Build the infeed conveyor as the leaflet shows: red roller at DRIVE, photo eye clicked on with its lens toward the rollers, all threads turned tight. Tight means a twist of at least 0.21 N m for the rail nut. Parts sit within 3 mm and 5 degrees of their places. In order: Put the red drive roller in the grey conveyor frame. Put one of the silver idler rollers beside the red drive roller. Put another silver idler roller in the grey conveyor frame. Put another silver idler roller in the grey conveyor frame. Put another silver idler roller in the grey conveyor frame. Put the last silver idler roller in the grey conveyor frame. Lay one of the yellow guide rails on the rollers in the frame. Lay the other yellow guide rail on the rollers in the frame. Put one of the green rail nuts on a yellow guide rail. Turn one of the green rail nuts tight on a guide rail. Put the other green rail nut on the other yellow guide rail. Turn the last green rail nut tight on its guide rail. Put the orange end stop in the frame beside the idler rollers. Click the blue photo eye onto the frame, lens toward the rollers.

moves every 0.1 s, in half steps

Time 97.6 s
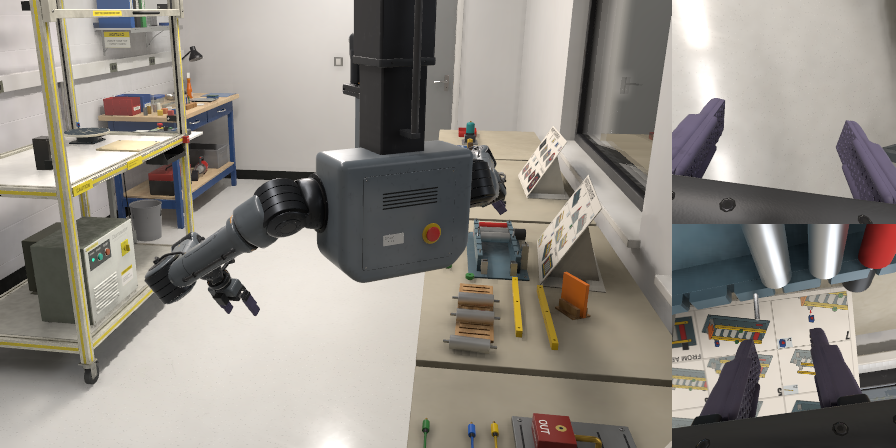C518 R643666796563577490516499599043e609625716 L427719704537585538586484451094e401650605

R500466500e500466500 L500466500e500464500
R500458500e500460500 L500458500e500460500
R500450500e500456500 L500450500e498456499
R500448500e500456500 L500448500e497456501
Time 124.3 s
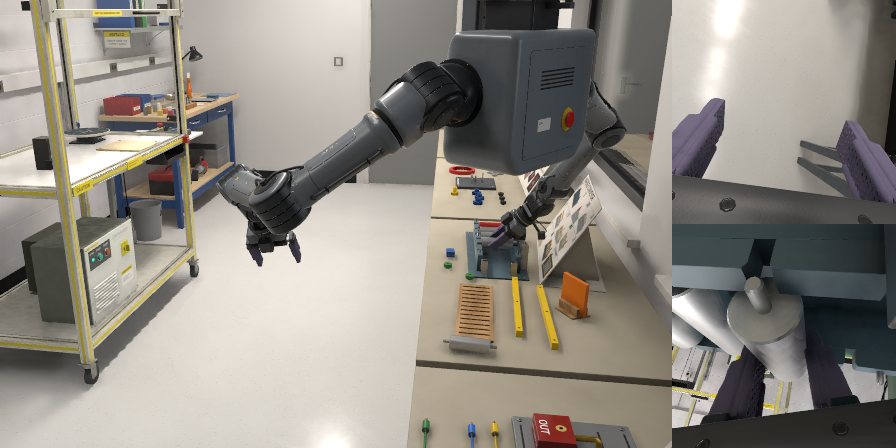C518 R628689770440574532485529405035e682578698 L461657651521585548598484485094e472588550

R501524502
R498522501
R500514500
hold
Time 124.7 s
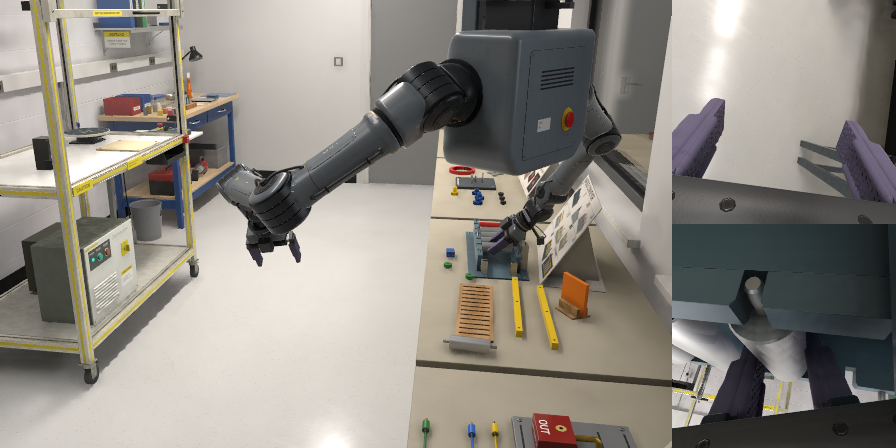C518 R628693770440573532485529405035e679583698 L461657651521585548598484485094e472588550

hold
hold
R500502500500500500510
R500502500500500500508
hold
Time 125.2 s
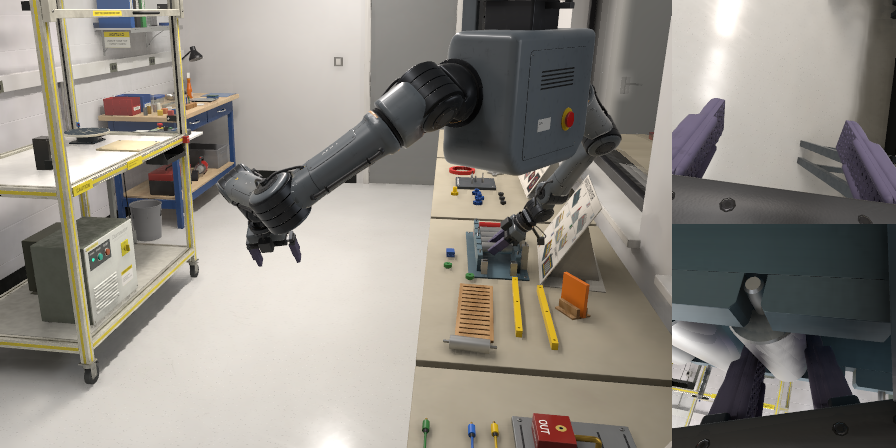C518 R628693770440573532485529406040e679583698 L461657651522585548598484485094e472588550

hold
R500496500
R503478497
R506458492
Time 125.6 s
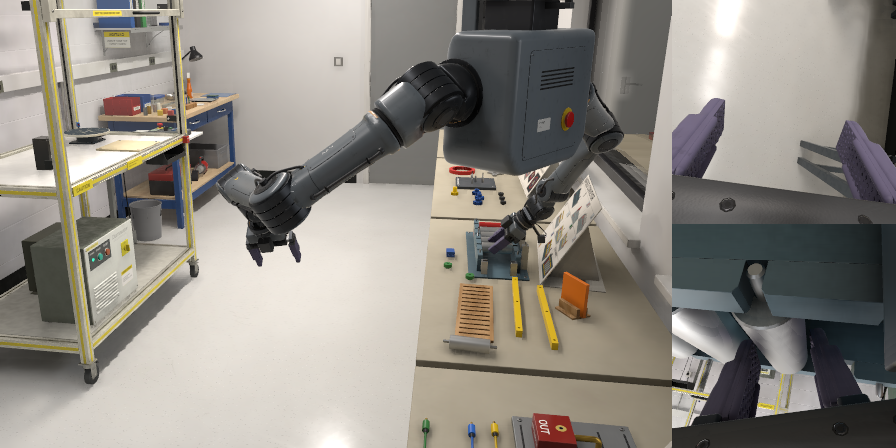C518 R628690769440573532485529405043e680581698 L461657651522585548598484485094e472588550

R501452473
R491456445497500500500
R480476417493502501500
R473492403e520456502
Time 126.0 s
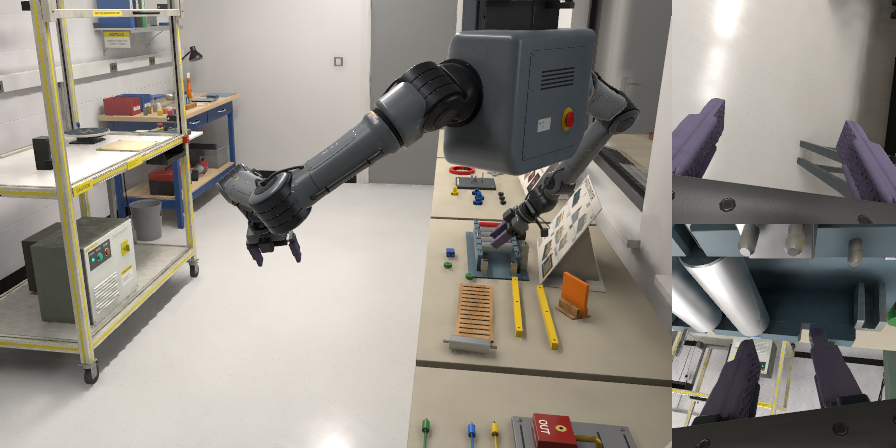C518 R626683756441575531484526405043e689568698 L461657651522585549598484485094e472588550

R469500395494502502500e513470500
R469500395494504502500
R469500395493502501500
R469502395494502500500
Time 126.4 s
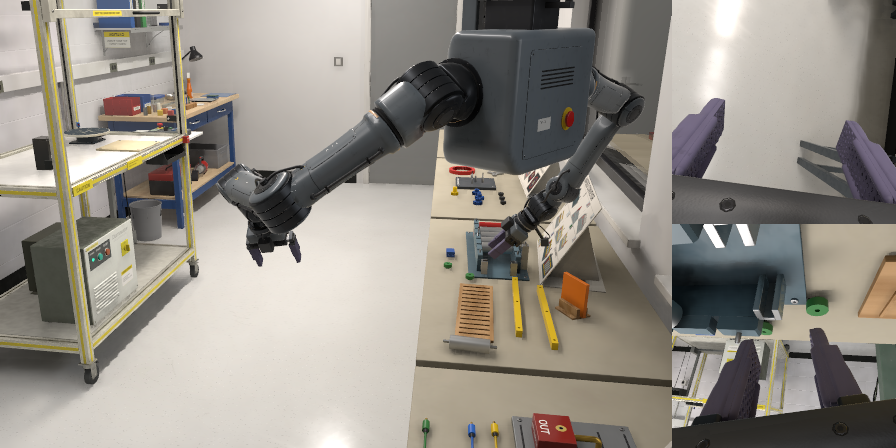C518 R620683735441575529482523404043e691563697 L461657651522585548598484485094e472588550

R471500397496502501500
R471502394494502502500
R471502397493502501500
R468500396494502500500
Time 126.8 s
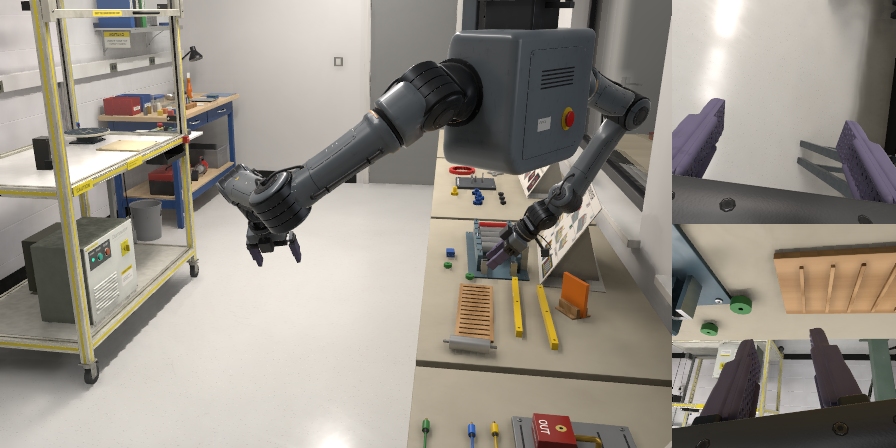C518 R613683709441577526480518404043e694565693 L461657651522585548598484485094e472588550

R469500395494502500500
R471500394494502502500
R471500397494502502500
R471500397494502500500
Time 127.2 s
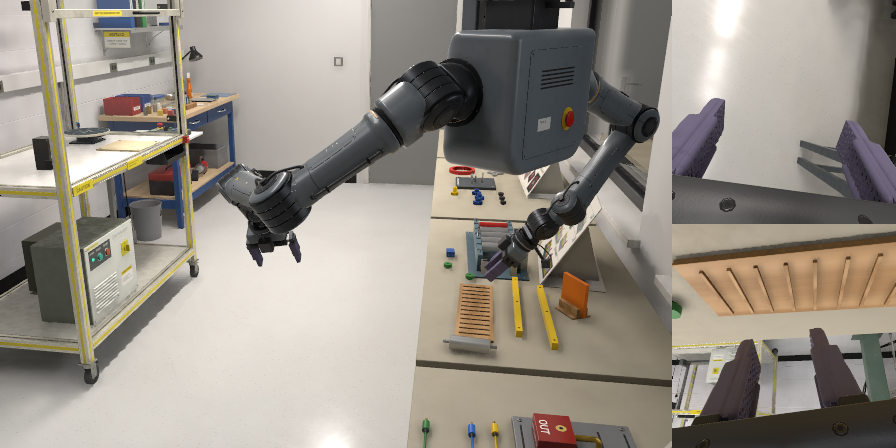C518 R607683689441577524478514403043e696572684 L461657651522585548598484485094e472588550

R469500395494502500500
R469500395493502501500
R472500395493502501500
R472500395496504501500
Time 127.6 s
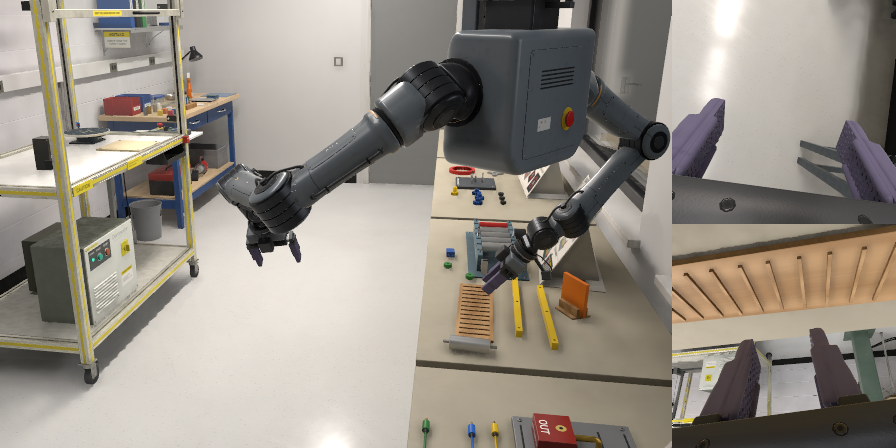C518 R601683666442578522477510403043e698581670 L461657651521585548598484485094e472588550

R469500395496504501500
R469500395493502501500
R471500397493502501500
R472502395494502500500
